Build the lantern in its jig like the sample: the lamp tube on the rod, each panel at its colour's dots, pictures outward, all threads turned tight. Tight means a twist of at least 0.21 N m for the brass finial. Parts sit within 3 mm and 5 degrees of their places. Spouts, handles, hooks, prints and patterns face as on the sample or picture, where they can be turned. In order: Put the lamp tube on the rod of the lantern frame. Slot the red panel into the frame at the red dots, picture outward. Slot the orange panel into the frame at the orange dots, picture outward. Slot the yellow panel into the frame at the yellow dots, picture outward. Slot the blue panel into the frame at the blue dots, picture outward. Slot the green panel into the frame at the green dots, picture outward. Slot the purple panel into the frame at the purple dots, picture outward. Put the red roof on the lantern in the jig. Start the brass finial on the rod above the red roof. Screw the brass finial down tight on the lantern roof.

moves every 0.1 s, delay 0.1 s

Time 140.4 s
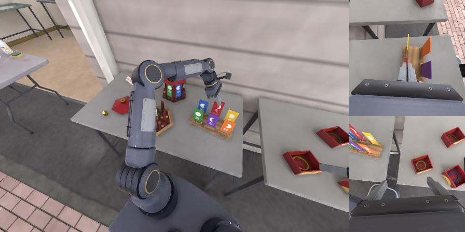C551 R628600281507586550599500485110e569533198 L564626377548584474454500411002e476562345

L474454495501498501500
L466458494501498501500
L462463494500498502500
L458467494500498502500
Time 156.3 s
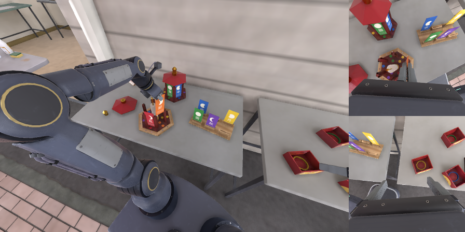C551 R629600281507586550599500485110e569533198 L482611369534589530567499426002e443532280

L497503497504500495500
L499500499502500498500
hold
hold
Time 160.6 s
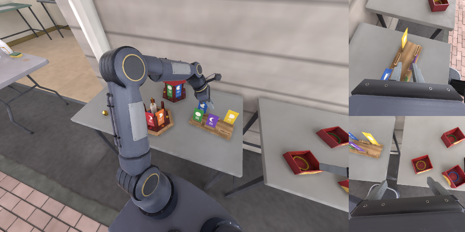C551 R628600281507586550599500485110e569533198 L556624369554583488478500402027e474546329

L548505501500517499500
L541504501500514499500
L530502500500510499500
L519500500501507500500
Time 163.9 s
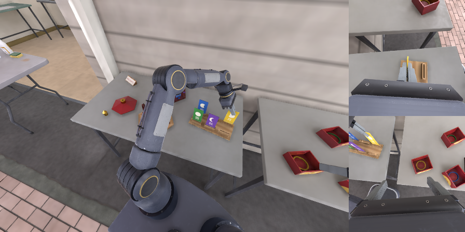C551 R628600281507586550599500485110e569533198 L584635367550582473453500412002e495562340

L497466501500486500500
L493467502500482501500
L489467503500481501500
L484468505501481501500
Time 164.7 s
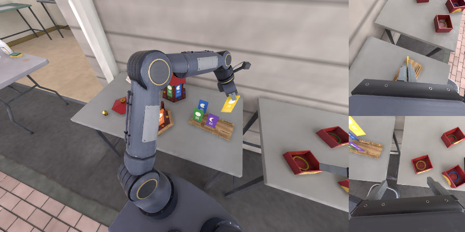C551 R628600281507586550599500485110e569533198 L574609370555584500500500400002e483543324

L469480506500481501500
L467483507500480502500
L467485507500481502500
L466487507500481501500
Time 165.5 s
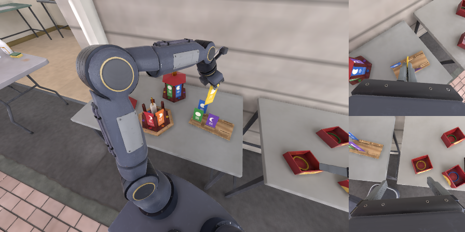C551 R628600281507586550599500485110e569533198 L547597376544585528554500416002e467533307

L462494506499481501500
L463495506500481501500
L462496506500480501500
L462497506499480501500
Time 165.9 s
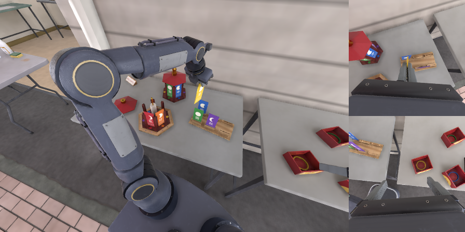C551 R628600281507586550599500485110e569533198 L532595379534586538575500434002e459532301

L462498506499480501500
L463499505499481501500
L462500505499481501500
L462501505499481500500
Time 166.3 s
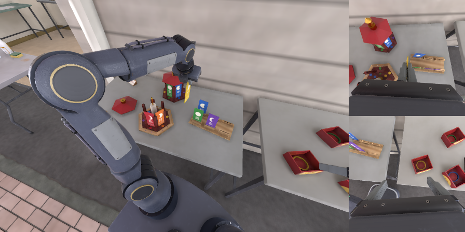C551 R628600281507586550599500485110e569533198 L516595381521587545591500458002e453532297

L462503504499480500500
L462504504499480500500
L463505504499481501500
L463507504499481501500
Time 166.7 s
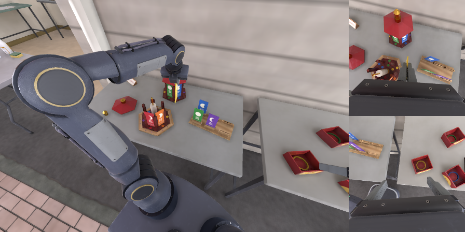C551 R628600281507586550599500485110e569533198 L500596383508588547599499485002e449533295

L464508504499481500500
L468509503499483500500
L474510502499485500500
L481509502500489500500
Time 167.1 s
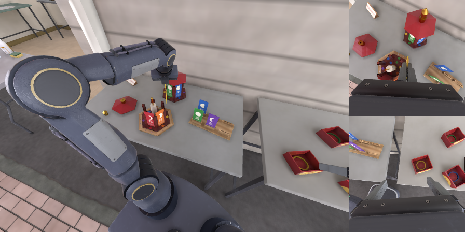C551 R629600281507586550599500485110e569533198 L486600385495589546599500511002e447533294

L488507501500493500500
L495503500500496500500
hold
hold
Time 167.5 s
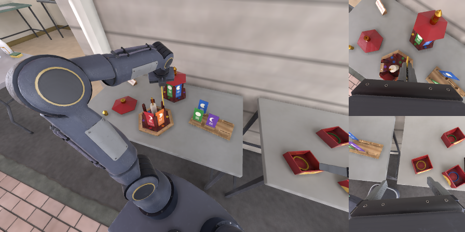C551 R628600281507586550599500485110e569533198 L482603385491589545598500521002e447533294

hold
L499499499
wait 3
L500507498
L501514498
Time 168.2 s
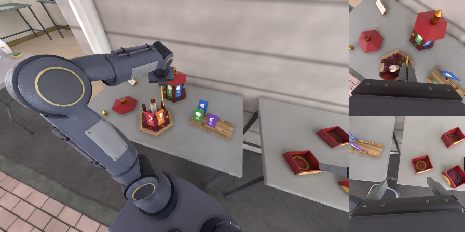C551 R628600281507586550599500485110e569533198 L482603385491589545598500521002e447533294

L500514498
L500511499
L499508499
L499507500
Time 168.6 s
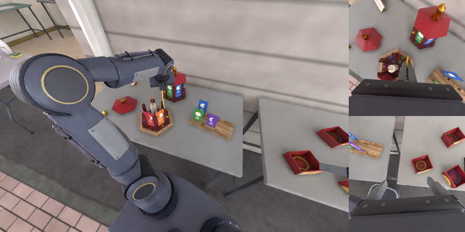C551 R628600281507586550599500485110e569533198 L482609385491589545598500520002e448533295

L498504502
L499502504
L499502501502500500500
L500503498505500501500
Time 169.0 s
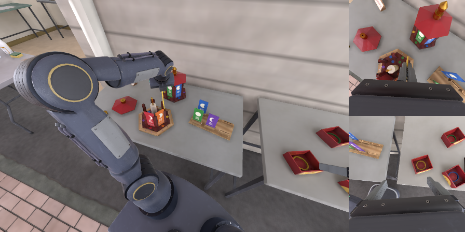C551 R628600281507586550599500485110e569533198 L482611386491589545598500521002e450533296

L500504494508500502500
L501505493509500502500
L500503495506500501500
hold
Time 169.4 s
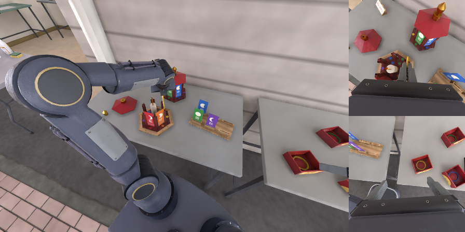C551 R628600281507586550599500485110e569533198 L482613383489584553598500521002e447533294

L500499500501500500500
hold
hold
L500510498
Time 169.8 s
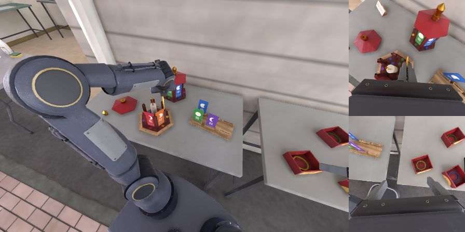C551 R628600281507586550599500485110e569533198 L483613383489584553598500521002e447533294

L500521497502500500500
L499531497502500500500
L499536498
L499537499
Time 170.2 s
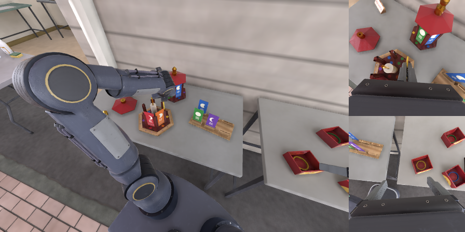C551 R628600281507586550599500485110e569533198 L483622382489583555598499521002e449533296

L500535499e528499516
L500527499
L500517499
L499508499
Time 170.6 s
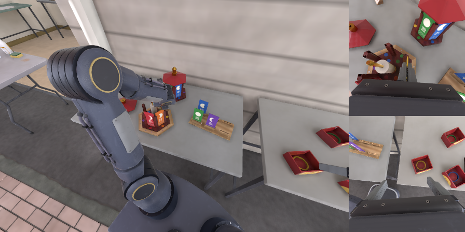C551 R628600281507586550599500485110e569533198 L483636382489583555598499521002e461532303

hold
hold
L499500499500500500516
hold
hold
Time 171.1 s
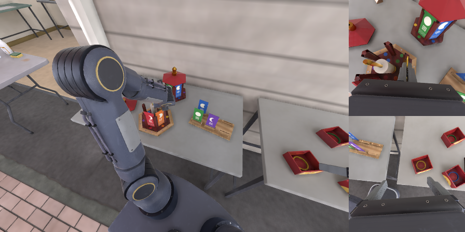C551 R628600281507586550599500485110e569533198 L483637382489582556598499521002e461532303

hold
L500500500
hold
hold
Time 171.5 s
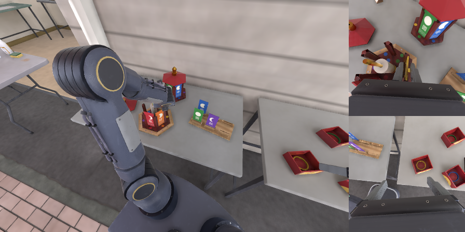C551 R628600281507586550599500485110e569533198 L483637382489583555598499521018e462532303

hold
L500486496
L501474493500499500500
L507465494500495500500
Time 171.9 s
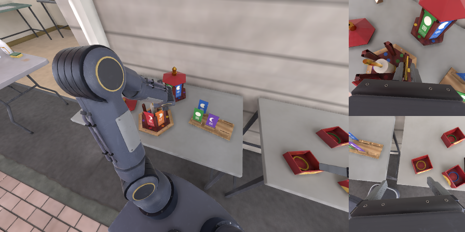C551 R628600281507586550599500485110e569533198 L483634382489582555598499521018e457532300

L515466498500490500500
L529474501500486500500
L541485503500484500509
L549493504500483500500
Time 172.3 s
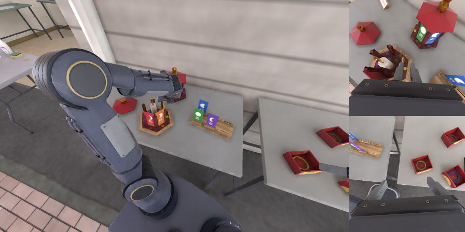C551 R629600281507586550599500485110e569533198 L492622381480583553593499536018e463532301

L549499504500482500500
L549502504500482500500
L548504504500482500500
L548505504500483500500
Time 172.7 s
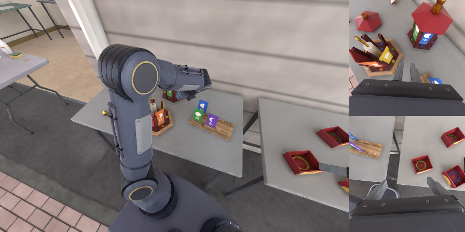C551 R628600281507586550599500485110e569533198 L510621383468583547583500556018e481534307

L549507504500482500500
L547508504500483500500
L546508504500483500500
L542506503500485499500
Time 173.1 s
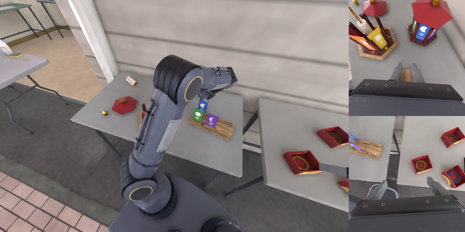C551 R628600281507586550599500485110e569533198 L530624385457583537565501576027e504544313

L535505503501487499500
L525503502501491500500
L516502501500494500500
L507500500
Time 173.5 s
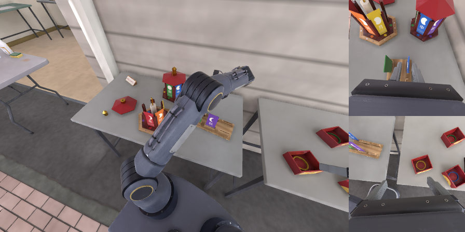C551 R628600281507586550599500485110e569533198 L545626386451582528550500587027e519557318

hold
hold
hold
hold
L494509503
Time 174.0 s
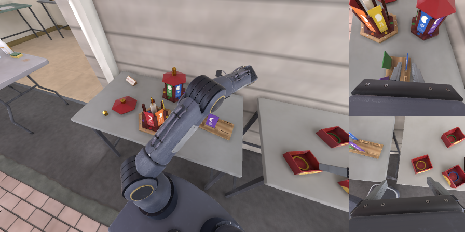C551 R628600281507586550599500485110e569533198 L548627387450583527548500588027e521560319

L489519506501500499489
L486524507
L487523506
L490518505
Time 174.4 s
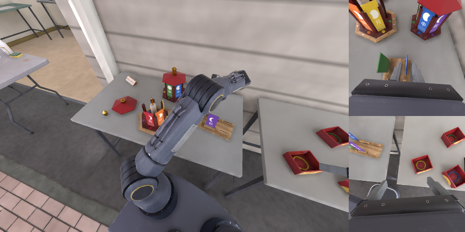C551 R628600281507586550599500485110e569533198 L543636389451583527548499588027e520560321

L493512503
L496506501
hold
hold
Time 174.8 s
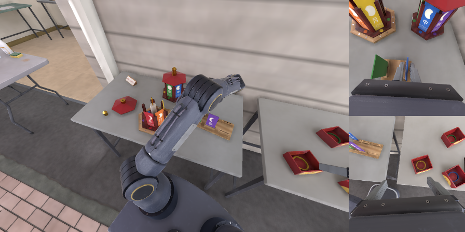C551 R628600281507586550599500485110e569533198 L541639390451583527548499588016e520561322

L499499500500500500484
hold
hold
hold
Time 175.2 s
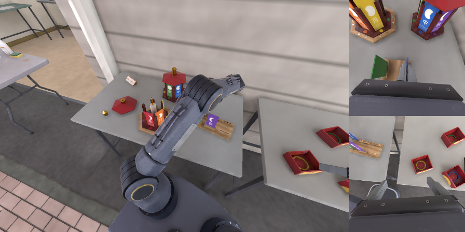C551 R628600281507586550599500485110e569533198 L541639390451583527548500588002e520561322

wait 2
L499485499
L499471499500501500500
L497461500500507499500
L493461501499513499500
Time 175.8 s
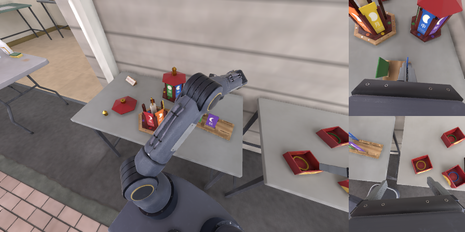C551 R628600281507586550599500485110e569533198 L541630390452583529551499586002e517557320

L488459502499517499500
L484460502499518500500
L480461502499518500500
L477462502499519499500
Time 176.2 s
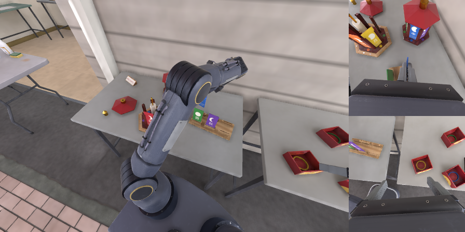C551 R628600281507586550599500485110e569533198 L537615391460584538569500573002e508548316

L474463502500519499500
L473466501499518500500
L472467501499518500500
L470468502499519500500
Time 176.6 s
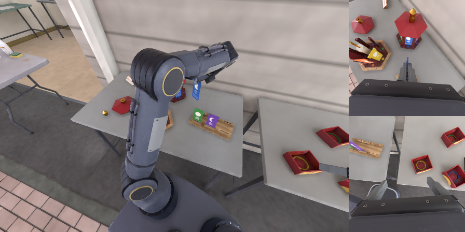C551 R628600281507586550599500485110e569533198 L525599392474585547588500548002e486536309

L468470502499519499500
L467471501499519500500
L466473501499519500500
L465475500499518500500
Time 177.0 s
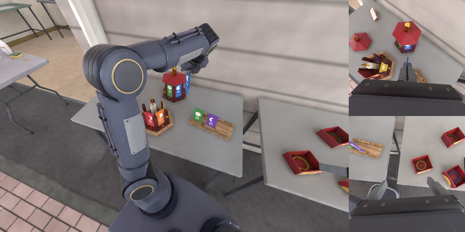C551 R628600281507586550599500485110e569533198 L513588392487585551597500525002e471533305

L464477500499518500500
L463479500498519500500
L461483500498519500500
L459486500499519500500
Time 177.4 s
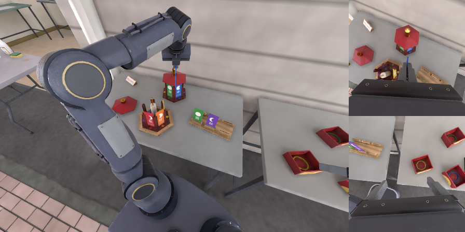C551 R628600281507586550599500485110e569533198 L496578393503587550600499495002e452532298

L459491500499519501500
L458496500499519501500
L458504500499519501500
L460511499499519501500
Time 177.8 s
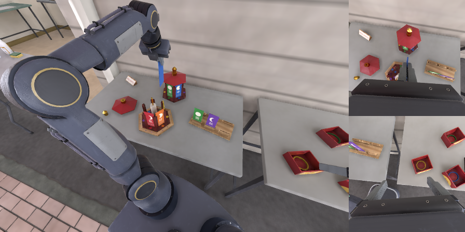C551 R628600281507586550599500485110e569533198 L481576393514587547596500471002e446533293

L465520499499519501500
L469527499499519501500
L475533499499519501500
L481536498499518501500
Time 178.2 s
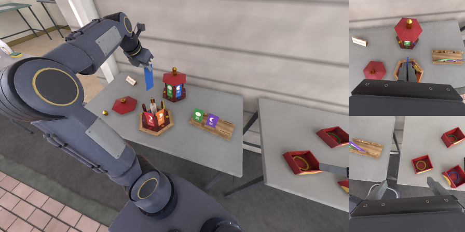C551 R629600281507586550599500485110e569533198 L466588393527588539583500444002e445533292

L486534498499516501500
L491528498500514501500
L495523498500511501500
L497516498500508501500
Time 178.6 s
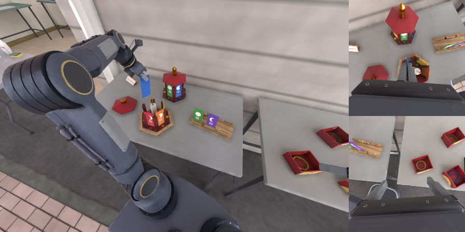C551 R629600281507586550599500485110e569533198 L462599392533588533571500429002e448533296

L498509499
hold
hold
hold
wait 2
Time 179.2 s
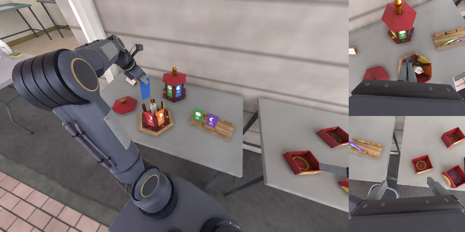C551 R629600281507586550599500485110e569533198 L461603392534589531567500426002e449533298

hold
L501499498
hold
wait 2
L500507500500500499500
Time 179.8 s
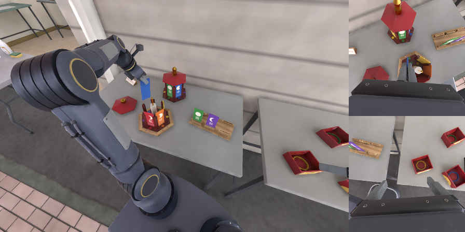C551 R629600281507586550599500485110e569533198 L462603392534589531567501426002e449533298

L500514500
L500515499
L500511499
L500508499
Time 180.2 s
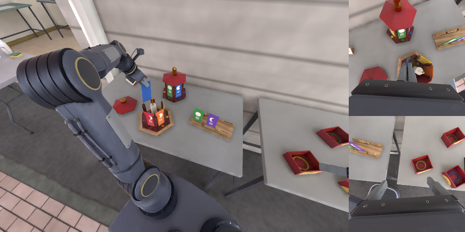C551 R629600281507586550599500485110e569533198 L462608392535588531567500426002e450533299

L501506500
L502504501
L503502502
L501502500501500498500
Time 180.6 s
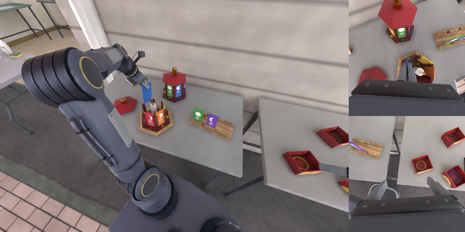C551 R629600281507586550599500485110e569533198 L462610393534589531567500426002e451534301

L499502498504500496500
L496504496506500493500
L495504495506500493500
L497503496
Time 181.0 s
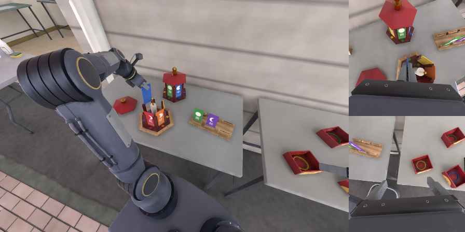C551 R629600281507586550599500485110e569533198 L461612392539585535567500426002e450534300

hold
hold
hold
L499510498501500498500
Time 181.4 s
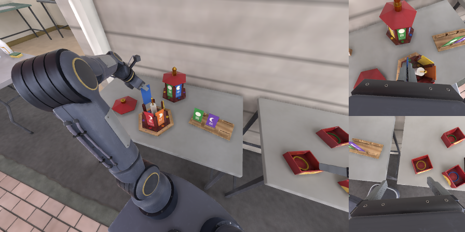C551 R629600281507586550599500485110e569533198 L461612391541584537567500426002e449533298

L498521497
L499531498501500498500
L500535499
L500538499
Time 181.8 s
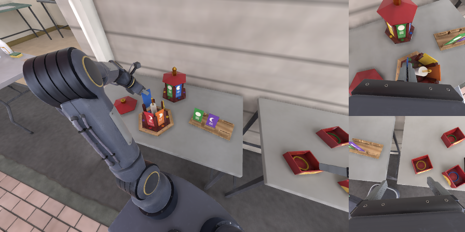C551 R629600281507586550599500485110e569533198 L460622391542582538567500426002e450534301

L500535499
L500527499
L500518499
L500508499
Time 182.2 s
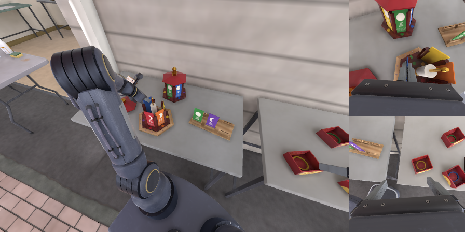C551 R629600281507586550599500485110e569533198 L460636391542582538567500426002e453537311

hold
hold
L500500498500500500516
hold
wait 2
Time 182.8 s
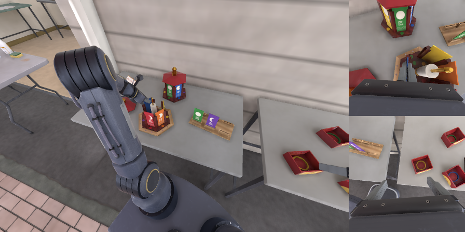C551 R629600281507586550599500485110e569533198 L460637390542582538567500426009e453537312

hold
hold
hold
hold
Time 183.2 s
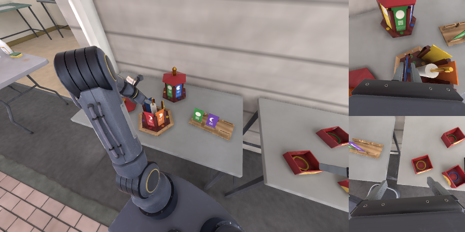C551 R629600281507586550599500485110e569533198 L460637390542582538567500426018e453537312

L497485497
L495471495500501500500
L497460494500506500500
L501456495500512500500
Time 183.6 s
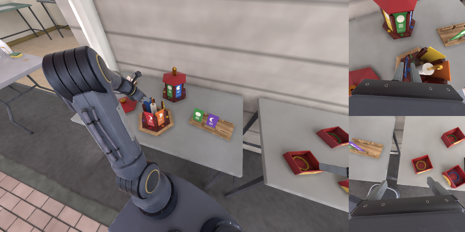C551 R629600281507586550599500485110e569533198 L459629389543582537566500425018e452536308

L508452496500516500500
L516452495500518500509
L526458492500519500500
L535468491500519500500
